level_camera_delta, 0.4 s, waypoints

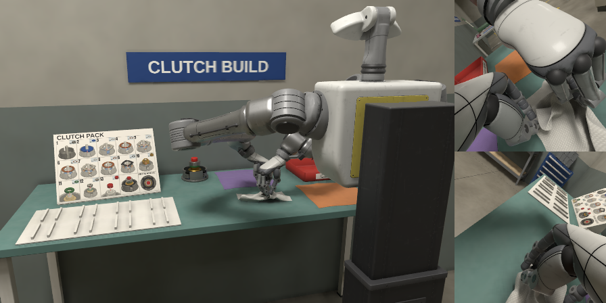R 168 515 1344, 0 100 0, -97 0 -24, 0, tips 18 44 133, 25 60 135, 6 59 134, -11 46 60. L 155 518 1437, 2 100 -6, -100 2 -9, 0, tips 17 -43 132, 18 -59 134, 7 -48 68, -11 -47 60. Base. Camera 564, 0 25 97, 100 0 0

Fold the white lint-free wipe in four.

R502479502t500506498i500497499m500497498r500499501 L495476504498491500500t500495499i500504499m500500500r500501500 B500500500
